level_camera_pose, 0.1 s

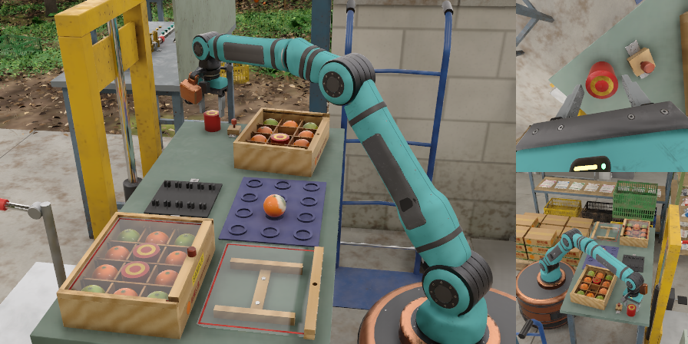R -169 703 1823, 0 100 0, 85 0 -52, 70. Base. Camera 1570, -1 46 89, 100 2 0
R458676706500600500585500448070 B500500500

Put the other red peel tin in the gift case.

R457676706500600500585500448052
